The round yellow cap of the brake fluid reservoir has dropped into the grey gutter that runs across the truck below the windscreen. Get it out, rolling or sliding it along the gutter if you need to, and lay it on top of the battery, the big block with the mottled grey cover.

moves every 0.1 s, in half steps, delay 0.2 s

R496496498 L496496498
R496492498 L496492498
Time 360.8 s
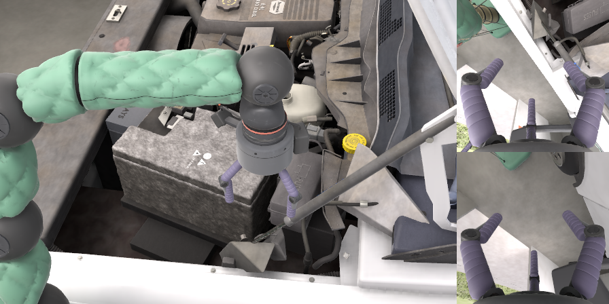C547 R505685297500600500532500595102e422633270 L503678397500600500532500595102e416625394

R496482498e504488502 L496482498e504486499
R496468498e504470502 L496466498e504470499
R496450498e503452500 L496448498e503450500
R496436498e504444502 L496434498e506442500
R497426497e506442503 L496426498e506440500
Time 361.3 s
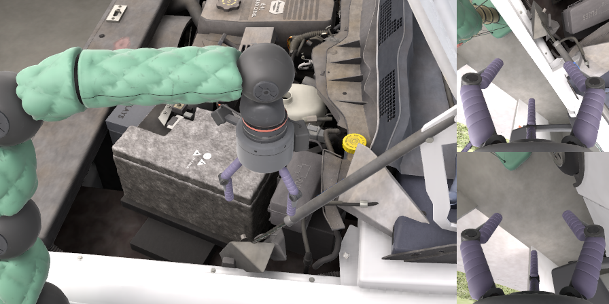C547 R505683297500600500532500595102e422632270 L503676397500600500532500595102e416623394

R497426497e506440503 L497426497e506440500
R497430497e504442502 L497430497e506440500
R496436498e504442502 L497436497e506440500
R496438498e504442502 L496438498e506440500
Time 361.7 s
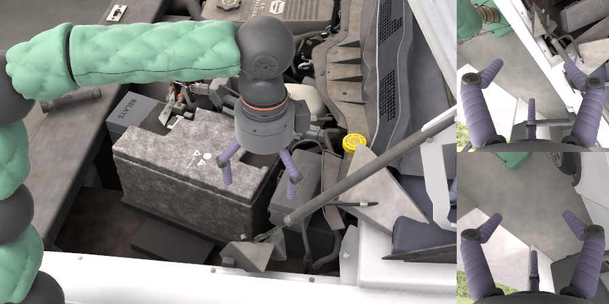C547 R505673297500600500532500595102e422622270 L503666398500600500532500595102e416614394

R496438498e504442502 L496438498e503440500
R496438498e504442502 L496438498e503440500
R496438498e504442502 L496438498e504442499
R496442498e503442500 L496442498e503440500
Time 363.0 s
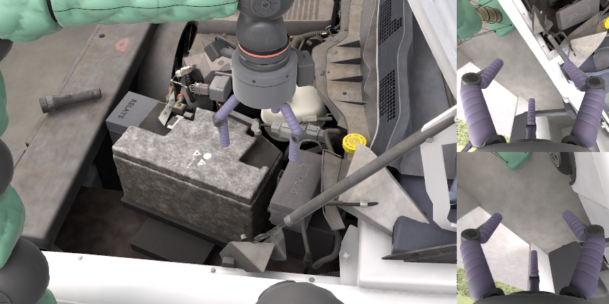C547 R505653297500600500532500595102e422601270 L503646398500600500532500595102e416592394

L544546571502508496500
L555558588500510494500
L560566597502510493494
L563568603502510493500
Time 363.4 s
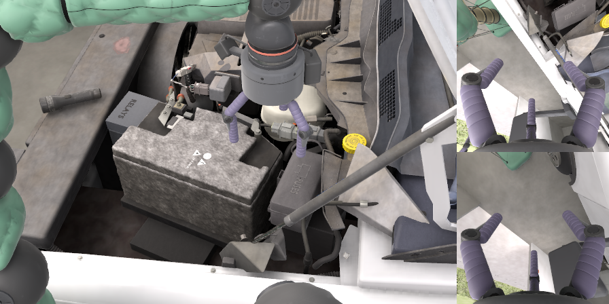C547 R505653297500600500532500595102e422601270 L507650404501600500534500594102e420593394

L563570606502510493485
L563570606502510493500
L564572604502510493480
L564572604503510492500
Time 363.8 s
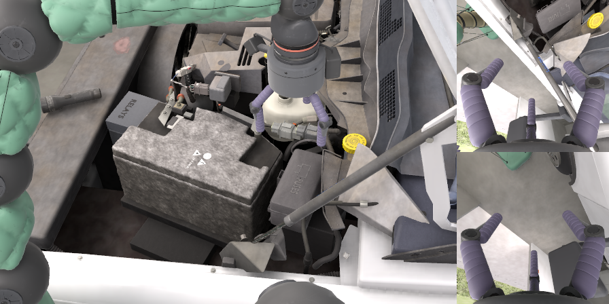C547 R505653297500600500532500595102e422601270 L519663422504600499540499592093e434598398

L564572604503510492491
L564572604503510492500
L564574604502510493493
L563576603502512493500
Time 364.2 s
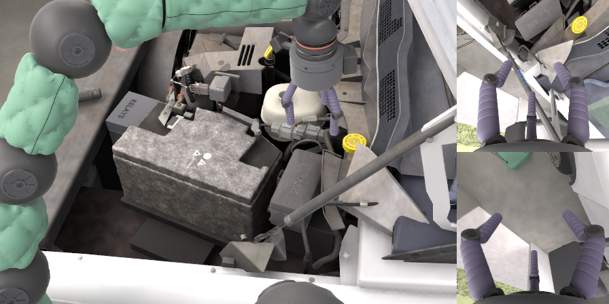C547 R505653297500600500532500595102e421601270 L530675438507600499545497589070e446606405

L563578600502512493500
L562580598502510493500
L559582593502510493500
L551578584502508493500
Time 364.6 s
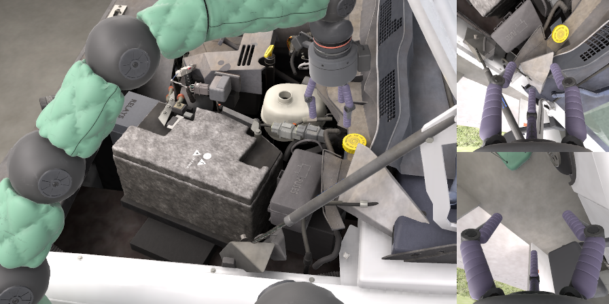C547 R505653297500600500532500595102e421601270 L539685453510599499550496587065e456617411

L541570568502508493500
L531558551502506493500
L521544535
L511528520502504496500
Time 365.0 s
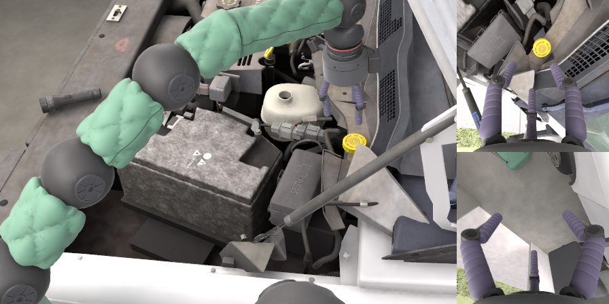C547 R505653297500600500532500595102e421601270 L549700468513599498554494584065e469638419

hold
hold
hold
hold
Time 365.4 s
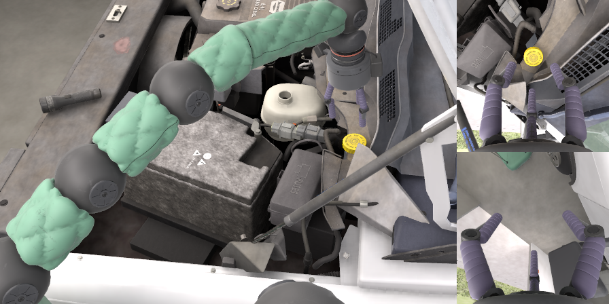C547 R505653297500600500532500595102e421601270 L552705472515599499556493583065e471643421

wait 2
L494494497
L493492496
L492492494
hold
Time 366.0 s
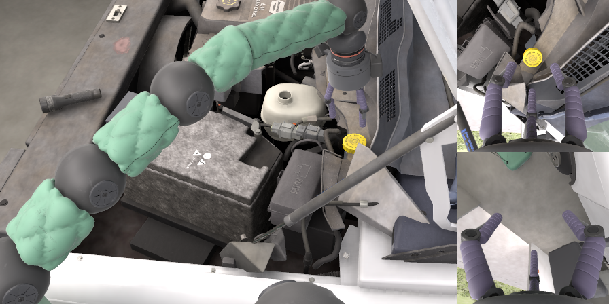C547 R505653297500600500532500595102e421601270 L552705472515599499556493583065e471643421

hold
hold
hold
L500514497
L503534497
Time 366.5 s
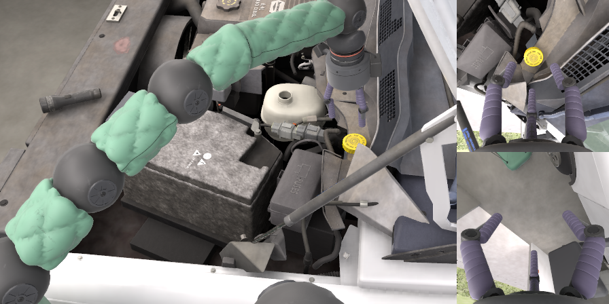C547 R505653297500600500532500595102e421601270 L551704472515599499556493583065e470642421

L507564496
L510582496500498500500
L510586496
L507578496
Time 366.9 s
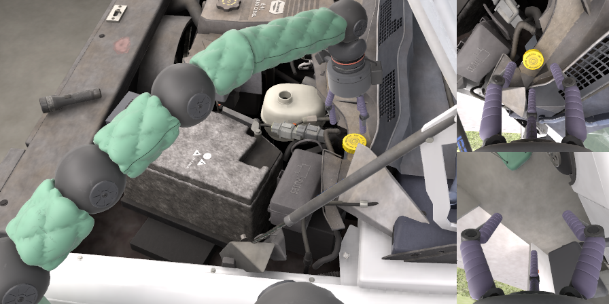C547 R505653297500600500532500595102e421601270 L553713472515599499556493583065e472646421

L504560496
L502544496
L500526497
L497512497
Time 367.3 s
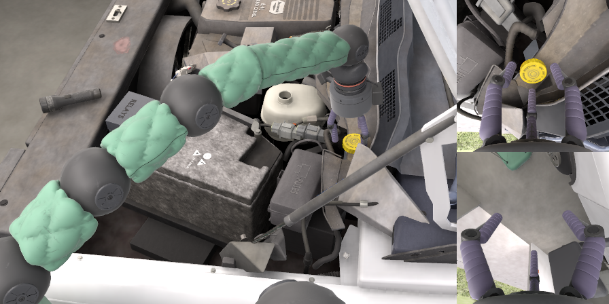C547 R505653297500600500532500595102e421601270 L554724471515599499555493583065e474651422

hold
hold
hold
hold
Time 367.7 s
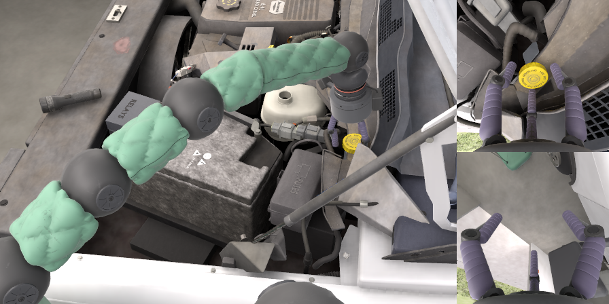C547 R505653297500600500532500595102e421601270 L555726471515599499555493583065e474653422

L494496497501500501460
L494496497501500501460
L494496497500500500460
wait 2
L496496498500500500460
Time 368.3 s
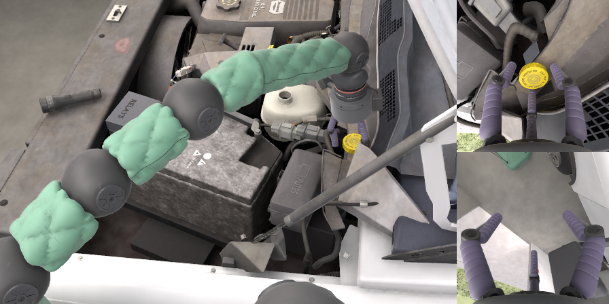C547 R505653297500600500532500595102e421601270 L555726471514599499555493583064e474653422

L496496498500500500490
L497496497500500500490
L497496497500500500490
hold
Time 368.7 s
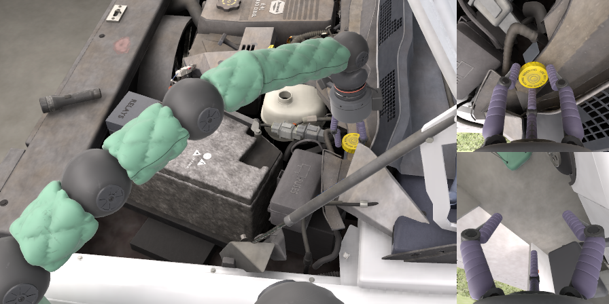C547 R505653297500600500532500595102e421601270 L555726471514599499555493583051e474653422

hold
L494496497
hold
hold
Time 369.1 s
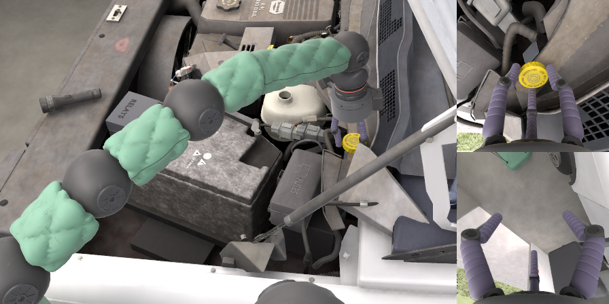C547 R505653297500600500532500595102e421601270 L555726471514599499555493583051e474653422

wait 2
L492480497500488500500
L490462498500476500500
L487442498497464500500
L482434498496456501500
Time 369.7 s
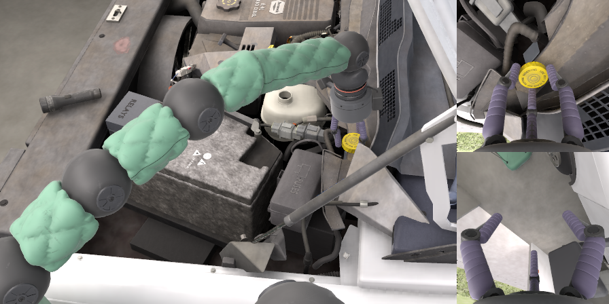C547 R505653297500600500532500595102e421601270 L554726471514599499553493585051e474653422

L475432499496452501500
L465434500496450501500
L453442503496450501500
L440454504496450501500
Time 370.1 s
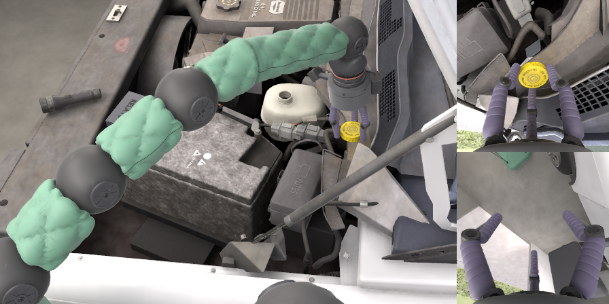C547 R505653297500600500532500595102e421601270 L552715472514599501528495596051e471644421

L432470506496450501500
L428482507496450501500
L426494506494450503500
L426500506494450503500
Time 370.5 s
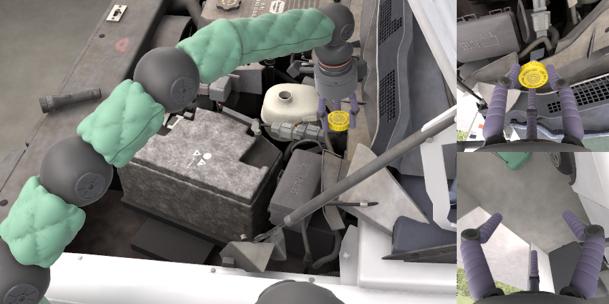C547 R505653297500600500532500595102e421601270 L544710473513599502505497600051e466636421

L425504507496450504500
L426504506497450503500
L423504506497448503500
L423504506496448501500
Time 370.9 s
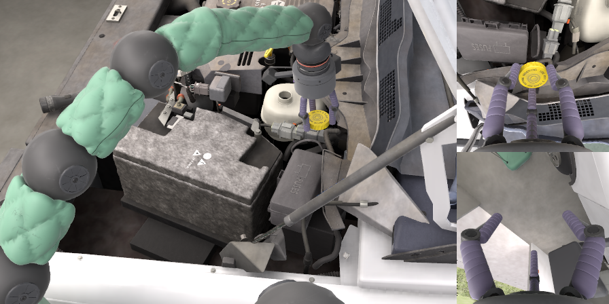C547 R505653297500600500532500595102e421601270 L533710474511599503477500597051e459629421

L423504506496450501500
L425504507496450501500
L426506506496450501500
L426506506496450501500
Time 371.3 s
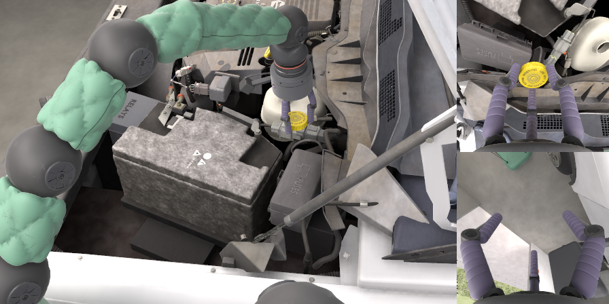C547 R505653297500600500532500595102e421601270 L520712476509600504448502585051e450622420

L426506506496450501500
L425504507496450501500
L425504507496450501500
L425506507496450501500
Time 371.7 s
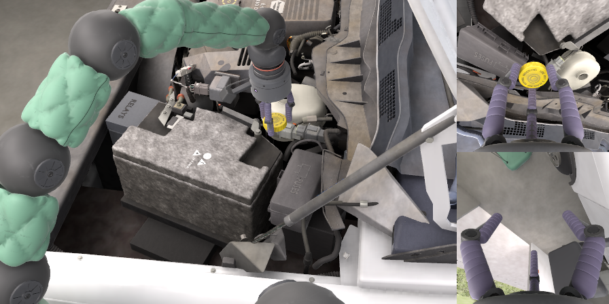C547 R505653297500600500532500595102e421601270 L510713477508600504429503570051e446619419

L426510506494450503500
L428512507497448503500
L429518506496448504500
L429522506497450503500
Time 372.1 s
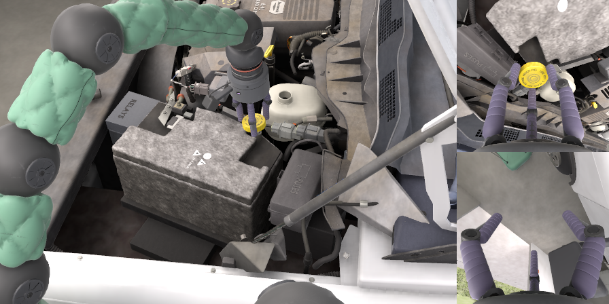C547 R505653297500600500532500595102e422601270 L498715478506600503411504545051e440615419

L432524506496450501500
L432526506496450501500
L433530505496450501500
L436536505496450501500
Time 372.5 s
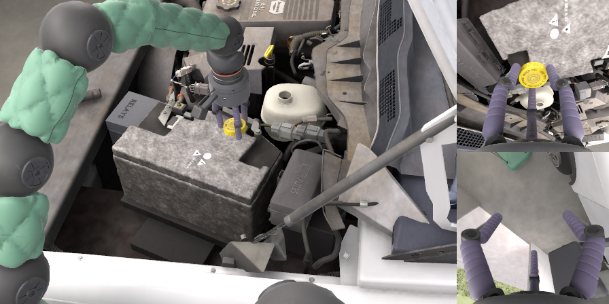C547 R505653297500600500532500595102e422601270 L488719479504600502402504522051e437614419

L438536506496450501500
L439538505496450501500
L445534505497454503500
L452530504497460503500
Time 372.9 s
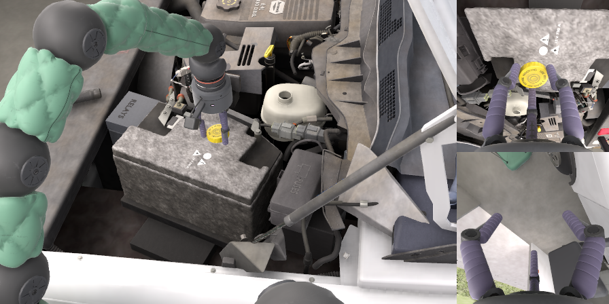C547 R505653297500600500532500595102e422601270 L479725481503600501400503494051e435615420

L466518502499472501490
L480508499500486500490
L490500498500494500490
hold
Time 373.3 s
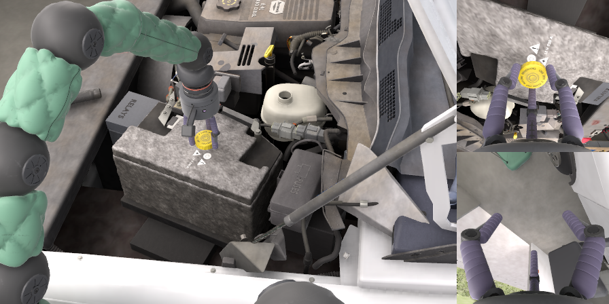C547 R505653297500600500532500595102e422601270 L472730481502600500404502473049e433616422

hold
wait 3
L496508498
L496520498499500501500
L496532498
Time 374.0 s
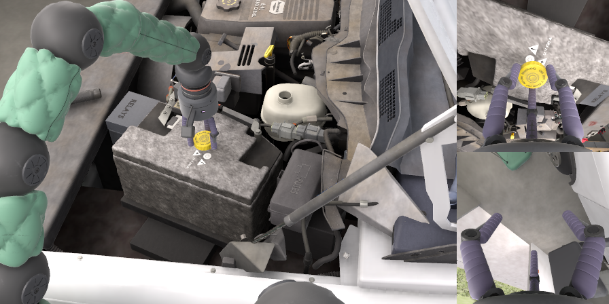C547 R505653297500600500532500595102e422601270 L472730481502600500404502472049e433616422

L497536497497500503500
L497532497
L497524497
L496514498
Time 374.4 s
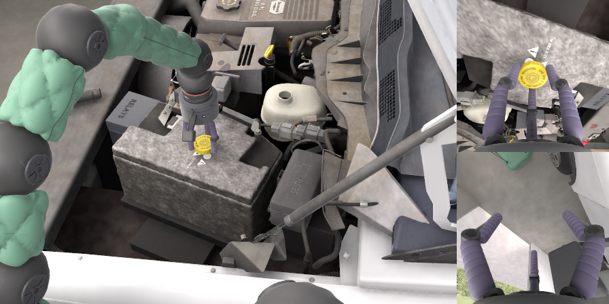C547 R505653297500600500532500595102e422601270 L471735481501600498404500472049e435620424

hold
hold
hold
hold
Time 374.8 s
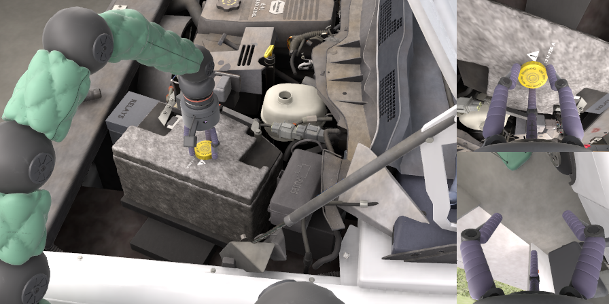C547 R505653297500600500532500595102e422601270 L471738481500600498404500472049e435621425

hold
hold
L500496500
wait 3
L496496498
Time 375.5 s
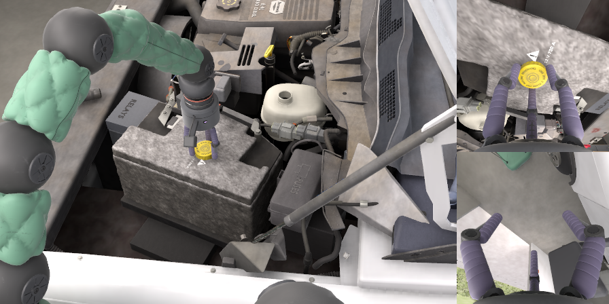C547 R505653297500600500532500595102e422601270 L472738481500600498404500472049e435621425

hold
hold
L496496498500500500522
hold
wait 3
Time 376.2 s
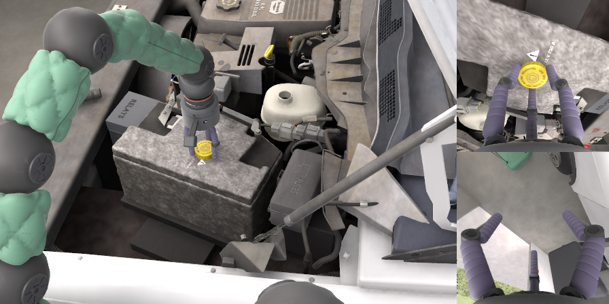C547 R505653297500600500532500595102e422601270 L472738482500600498404500472049e435621425

hold
hold
hold
L499488499
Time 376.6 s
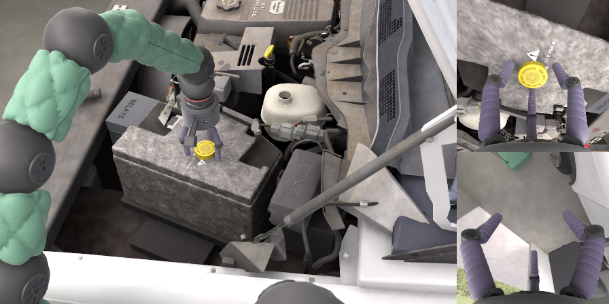C547 R505653297500600500532500595102e422601270 L472738482500600498404500472071e435621425

L499472499
L497446497500500500516
L493416493
L489394485500500500531
L485380478
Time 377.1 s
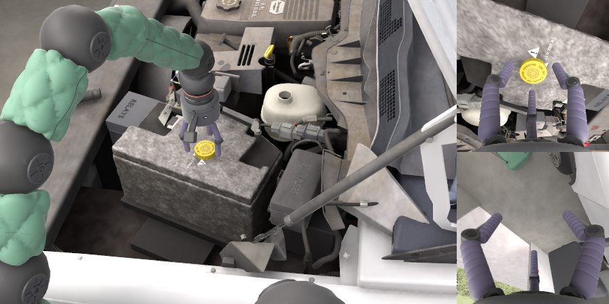C547 R505653297500600500532500595102e422601270 L472732481500600498404500472071e434618423

L484388474
L487408477
L488438481
L492464491
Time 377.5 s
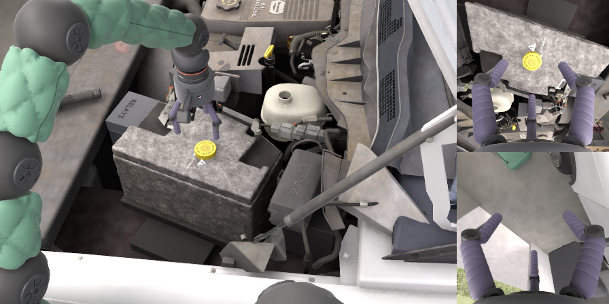C547 R505653297500600500532500595102e422601270 L470716479500600499404500472097e430610417

hold
L496492498
hold
hold
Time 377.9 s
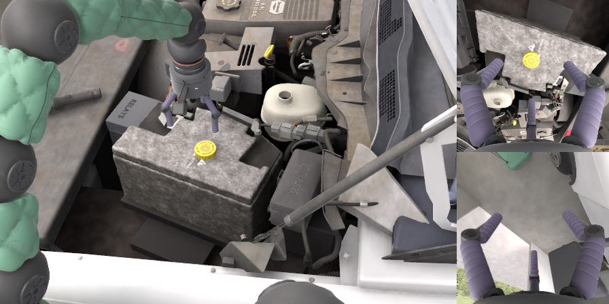C547 R505653297500600500532500595102e422601270 L469711477500600498404500472102e428607413

hold
hold
hold
hold
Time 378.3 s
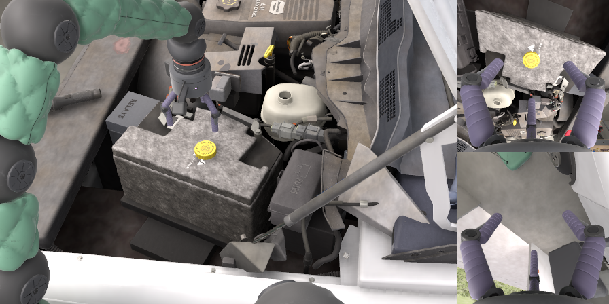C547 R505653297500600500532500595102e422601270 L469711477500600498404500472102e428607413

hold
hold
hold
hold
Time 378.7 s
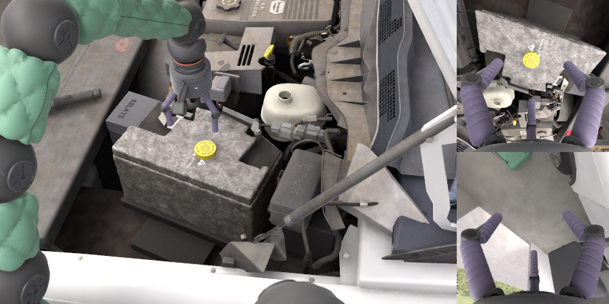C547 R505653297500600500532500595102e422601270 L469711477500600498404500472102e428607413

hold
hold
hold
hold
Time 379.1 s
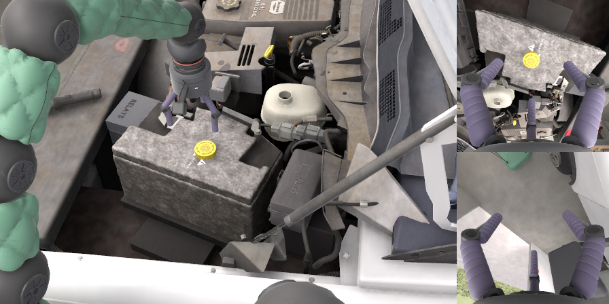C547 R505653297500600500532500595102e422601270 L469711477500600498404500472102e428607413

done
